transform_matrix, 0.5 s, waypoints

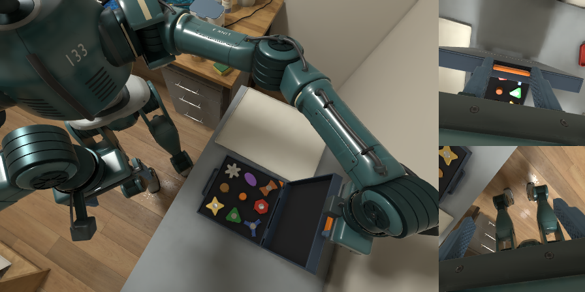R 352 9 293, 0 0 -100, 0 -100 0, 110. L 624 379 273, 11 8 -99, 58 -82 0, 51. Base. Camera 517 155 731, -32 18 -93, 47 88 1
right matrix: 1.000 -0.001 0.000 0.352 -0.001 -1.000 0.001 0.009 0.000 -0.001 -1.000 0.293; gripper: 0.110
left matrix: 0.809 0.578 0.112 0.624 0.572 -0.816 0.078 0.379 0.136 0.001 -0.991 0.273; gripper: 0.051
base: 0.000 0.000 0.000

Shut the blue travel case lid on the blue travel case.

left matrix: 0.805 0.578 0.136 0.609 0.570 -0.816 0.095 0.368 0.166 0.001 -0.986 0.277; gripper: 0.046
